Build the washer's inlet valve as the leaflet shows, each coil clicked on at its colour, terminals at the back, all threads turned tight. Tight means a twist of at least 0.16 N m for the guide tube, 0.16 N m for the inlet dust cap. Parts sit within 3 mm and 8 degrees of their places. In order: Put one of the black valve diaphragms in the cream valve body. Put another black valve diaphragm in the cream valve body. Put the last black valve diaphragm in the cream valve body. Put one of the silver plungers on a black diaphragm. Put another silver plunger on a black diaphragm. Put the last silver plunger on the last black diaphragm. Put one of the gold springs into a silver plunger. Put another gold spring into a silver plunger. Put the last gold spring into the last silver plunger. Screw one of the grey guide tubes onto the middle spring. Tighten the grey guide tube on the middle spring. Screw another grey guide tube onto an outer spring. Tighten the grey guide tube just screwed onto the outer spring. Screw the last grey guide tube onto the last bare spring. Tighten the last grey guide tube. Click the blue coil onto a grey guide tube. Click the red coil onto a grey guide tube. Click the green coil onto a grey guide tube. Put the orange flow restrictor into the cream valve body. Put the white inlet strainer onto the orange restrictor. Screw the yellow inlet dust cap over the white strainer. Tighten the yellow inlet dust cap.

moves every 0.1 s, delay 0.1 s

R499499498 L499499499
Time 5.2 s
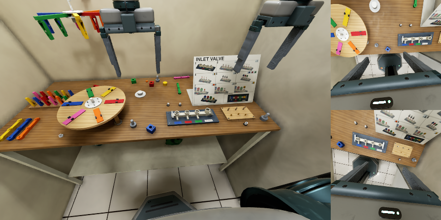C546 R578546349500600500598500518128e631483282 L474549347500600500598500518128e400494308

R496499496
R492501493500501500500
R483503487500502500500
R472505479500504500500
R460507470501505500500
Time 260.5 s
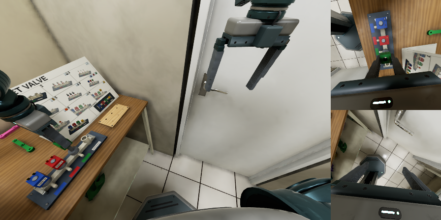C546 R549551328500600500600500506128e621474283 L399599304500600500406500533037e335538249

L499507501
L499511501
L500511500
hold
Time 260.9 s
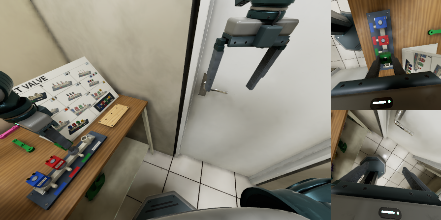C546 R549551328500600500600500506128e621474283 L399602304500600500406500533037e335539249

L501503499
hold
hold
hold
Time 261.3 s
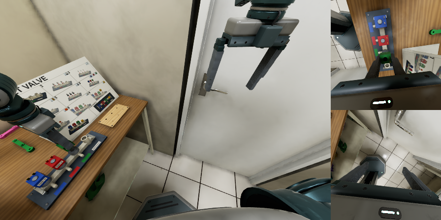C546 R549551328500600500600500506128e621474283 L399604304500600500406500533037e335540249

L501504499
L501510499
L500516499
L500519499
L500519499e500505501
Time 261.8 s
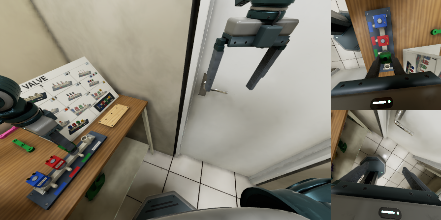C546 R549551328500600500600500506128e621474283 L399607304500600500406500533037e334542249

L501517499e501504503
L501514500e501502503
L501516500
L501517500
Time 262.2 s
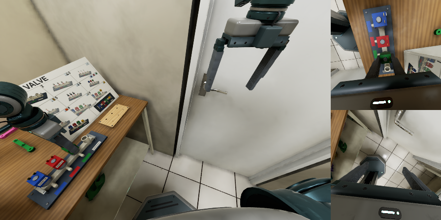C545 R549552328500600500600500506128e620474284 L398611305500600500406500533037e334542250

hold
hold
hold
L501508500
L501501500
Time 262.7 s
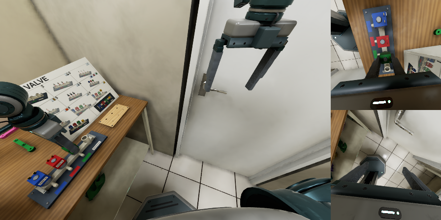C545 R549552328500600500600500506128e620474285 L398611305499600501406499533037e334542250

L501498500
L501497500
hold
hold
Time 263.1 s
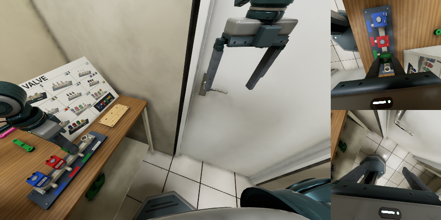C546 R549551328500600500600500506128e621474283 L399610304500600500406499533037e335542249

hold
hold
L501498500
L501499500500501500510
hold
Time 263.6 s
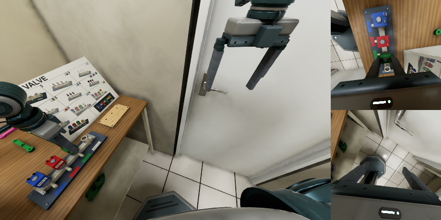C546 R549551328500600500600500506128e621474283 L399611304500600501406499533040e334542249

hold
hold
L501494499
L501486499
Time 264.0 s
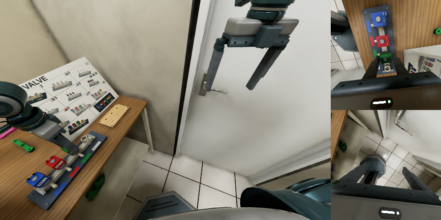C546 R549551328500600500600500506128e621474283 L399611304500600500406499534047e334542249

L501475499
L498467498
L486466495499503500500
L471471490499506500488
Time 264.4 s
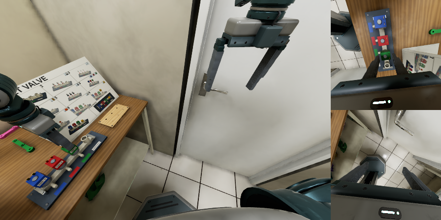C546 R549552328500600500600500506128e621474283 L397601304500600500406499535047e334539247

L452481485500511500500
L439491480500515500500
L430499477500517500500
L427504476500518500500
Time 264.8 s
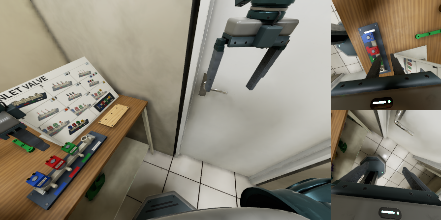C546 R549551328500600500600500506128e621474283 L378596298500600500413500549035e332545229

L426507476500518501500
L426508476500518501500
L427509476500518501500
Re500500501 L427509476500518501500e506516465
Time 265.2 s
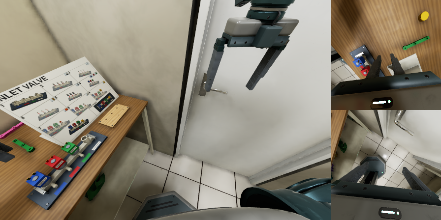C546 R549551328500600500600500506128e621474283 L356598291501600500424501565035e332550214

L426510477500518502500e506516471
L426510477500518502500
L426510477499517502500
L427509476499517502500
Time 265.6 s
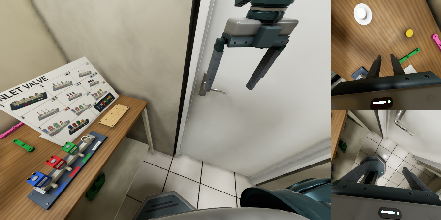C546 R549551328500600500600500506128e621474283 L327602283501600500442501581035e335556201

L427509477500518502500
L426510477500518502500
L426511477500518502500e499500505
L427513478500518502500
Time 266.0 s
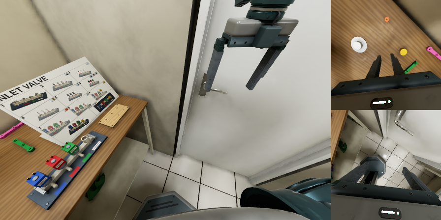C546 R549551328500600500600500506128e621474283 L302606274501600500460501592035e335556199

L430517479500517502500
L435521480500516502500
L448526484500512502500
L464528489500508502500
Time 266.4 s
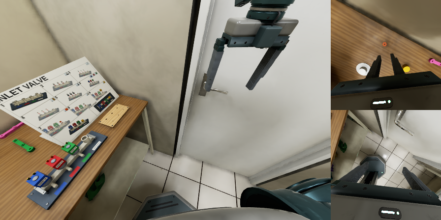C546 R549551328500600500600500506128e621474283 L279614267502600500478500598035e334555204

L481525495
L493519498
L499510499
hold
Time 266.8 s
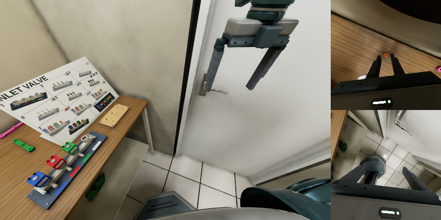C546 R549551328500600500600500506128e622474283 L274621266500600500481500598035e334555205

L501500500
hold
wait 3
L501498500500501500500
hold
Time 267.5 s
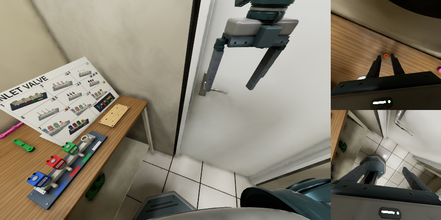C546 R549551328500600500600500506128e621474283 L274622266500600500481500598035e334555205

hold
hold
L501503499
L501508499
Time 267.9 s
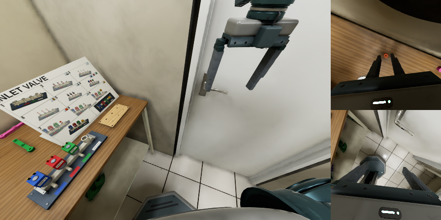C546 R549552328500600500600500506128e621474283 L274622266500600500482500598035e334555206

L501511500
L501510500
hold
L501502499
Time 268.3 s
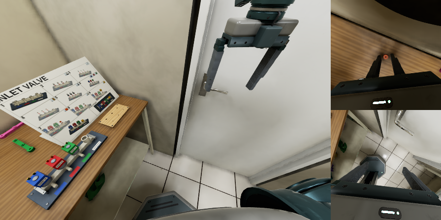C546 R549551328500600500600500506128e621474283 L274626267500600500482500598035e334555206

hold
L501499499500500500480
hold
hold
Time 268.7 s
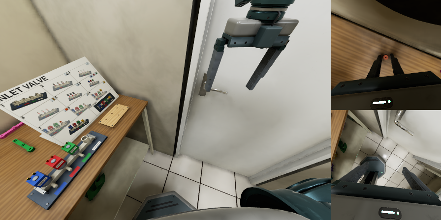C546 R549551328500600500600500506128e621474283 L274626266500600500482500598018e334555206

L501499499500500500496
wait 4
L501499498
hold
hold
hold
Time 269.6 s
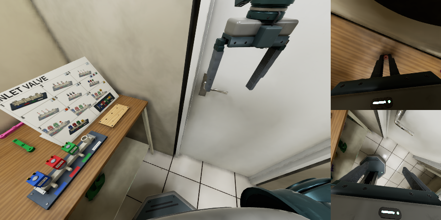C546 R549552328500600500600500506128e621474283 L274626266500600500482500598018e334555206

L501494499
L502488500
L507477501
L515469503
L531464508e504505489
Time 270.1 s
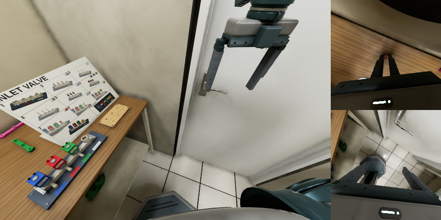C546 R549551328500600500600500506128e622474283 L275623266500600500482500598018e334555205

L546465512
L559471516
L566478518
L569485520
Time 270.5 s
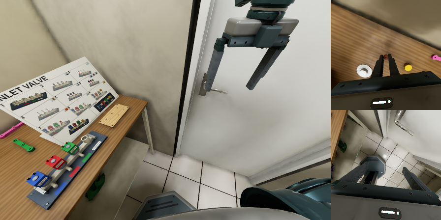C546 R549551328500600500600500506128e621474283 L290611271499600500482500598018e335556199

L571490521e501502498
L571492522e500503501
L572493522
L571494523
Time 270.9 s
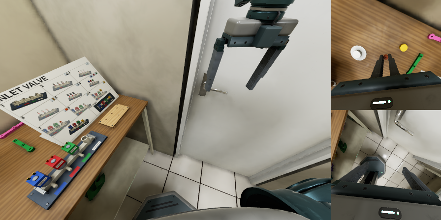C546 R549552328500600500600500506128e621474283 L311607278499600500482500598018e336557198

L572494523
L571493526500499499500
L570492528
L569491530
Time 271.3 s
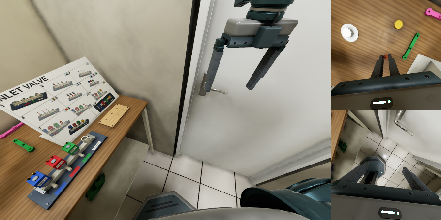C546 R549552328500600500600500506128e621474284 L338605287499600500481500598018e334554206

L568489531
L568488531
L567488531500501499500
L567488531e501476560
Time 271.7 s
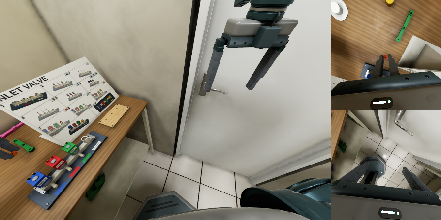C546 R549552328500600500600500506128e621474283 L361601298499600500481500598018e332548223

L568489532
L567491532
L567496531
L564504528e516480565
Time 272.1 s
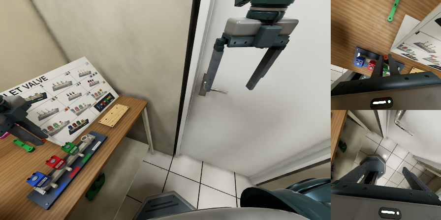C546 R549551328500600500600500506128e621474283 L383598309499600500482500598018e334539245

L559513524
L545521517
L530525510
L515523504
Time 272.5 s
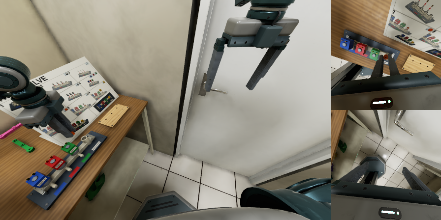C546 R549552328500600500600500506128e621474283 L402603317499600499482500598018e339536263

L506518500
L502511499
hold
hold
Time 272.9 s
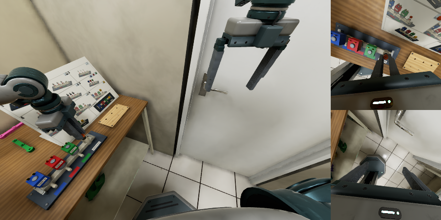C546 R549551328500600500600500506128e621474283 L405609318500600500482500598018e339538264

hold
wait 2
L499499499
hold
L499499500
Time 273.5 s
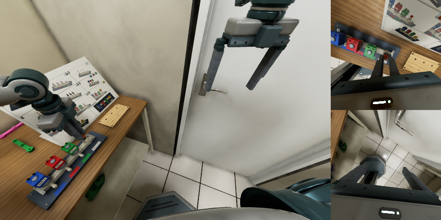C546 R549551328500600500600500506128e621474283 L404609318500600500482500598018e339538264

hold
hold
hold
L501503499
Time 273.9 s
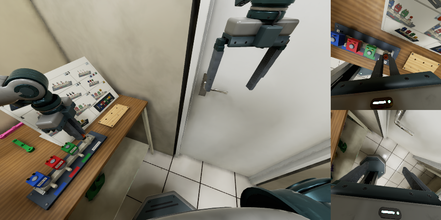C546 R549551328500600500600500506128e621474283 L404609318500600500482500598018e339539264

L501507498
L501510498
L501510499
hold
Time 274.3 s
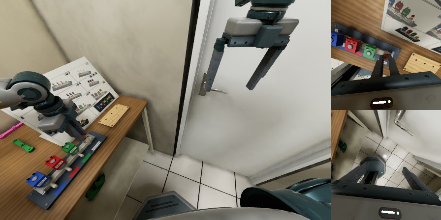C546 R549551328500600500600500506128e621474283 L404612318500600500482500598018e339540264

hold
L501500499
hold
hold
L500499499500500500510
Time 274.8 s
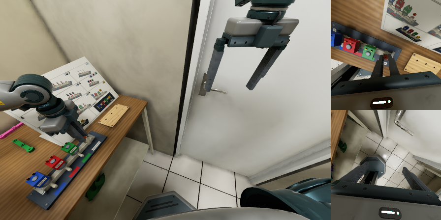C546 R549551328500600500600500506128e621474283 L404613318500600500482500598018e339540264

hold
hold
hold
hold
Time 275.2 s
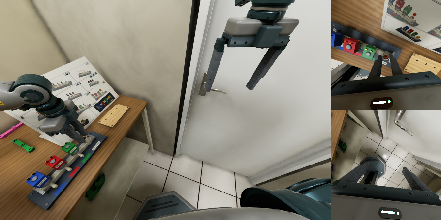C546 R549551328500600500600500506128e621474283 L404613318500600500482500598028e339540264

L500494499
L500488499
L498477497500498500500
L494468493500496500491e497485488
L484464483500492500500
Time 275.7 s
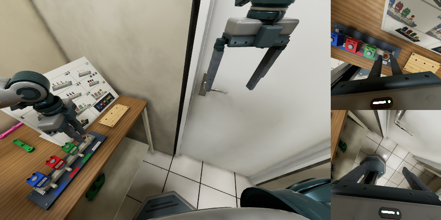C546 R549551328500600500600500506128e621474283 L404608318500600500481500598028e339538262

L474464471500488500500
L464472459500484500500
L458479452500482500500
L455486448500481500500
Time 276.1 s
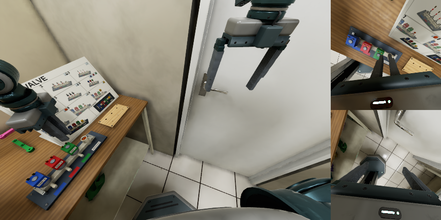C546 R549551328500600500600500506128e621474283 L394597308500600500466500594019e334538244

L454489446500481500500
L454491445499481500500
L454492444499482500500
L454492444499482501500
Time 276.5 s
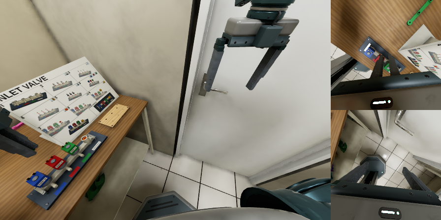C546 R549551328500600500600500506128e621474283 L378593289501600501446500584019e332548218

L455491445499482501500
L461490449499483501500
L466488455499485501500
L470488458499486501500e513510457
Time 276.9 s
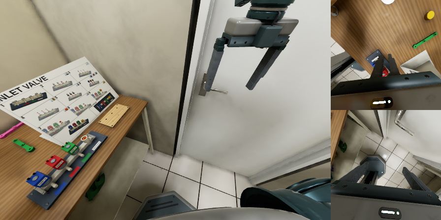C546 R549551328500600500600500506128e621474284 L363590271501600501430500571019e336558197

L470486458499486501500e516497453
L469485455499486501500e520486449
L469483455499486501500e522481448
L471485457499487501500e523480452
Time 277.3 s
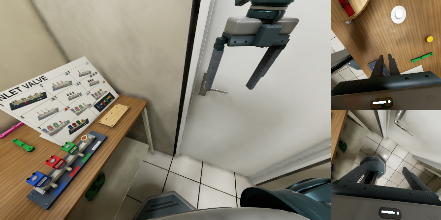C546 R549551328500600500600500506128e621474283 L354587259500600500420500560019e341557184

Re500499502 L477487466500489500500e520482463
L484491476500492500500e516485474
L492494486
L497497493
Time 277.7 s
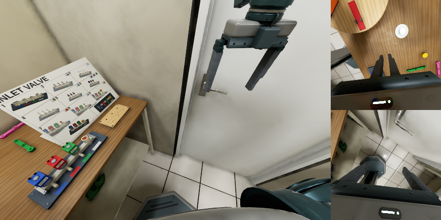C546 R549552328500600500600500506128e621474284 L345583246501600500412500548019e348552170

hold
hold
L501499499
hold
hold
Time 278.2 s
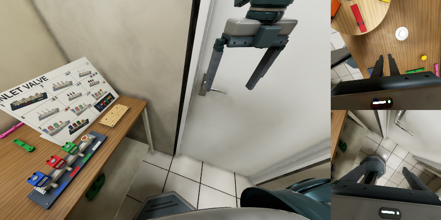C546 R549552328500600500600500506128e621474284 L344582245500600500412500547019e349550168

hold
L502499500
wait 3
B499500502
B496498511
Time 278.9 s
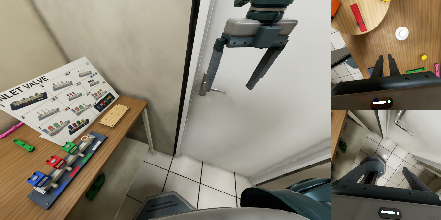C546 R549552328500600500600500506128e621474284 L344582245500600500412500547019e349550168

B492495527
B487492543
B482490556
L502498498 B479489564
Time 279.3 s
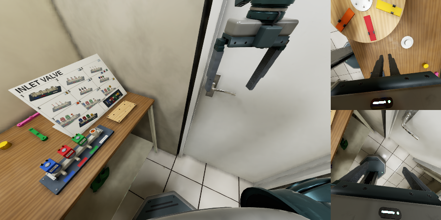C546 R549552328500600500600500506128e622474283 L344582244500600500412501547019e349550167

B479488567
B480488566
B482489560
B485492550
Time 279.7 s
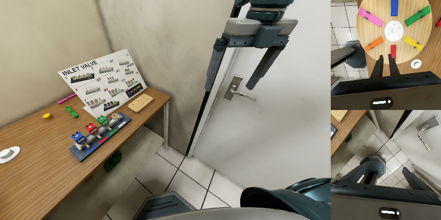C545 R549552328500600500600500506128e621474284 L344582245500600500412500547019e349550169

B489494535
B494497519
hold
hold
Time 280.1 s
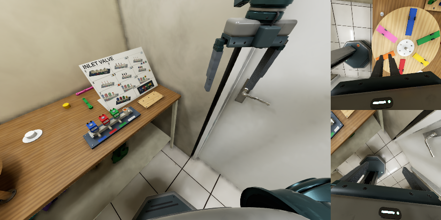C545 R549551328500600500600500506128e621474285 L344582245500600501412500547019e349550169

hold
hold
hold
hold
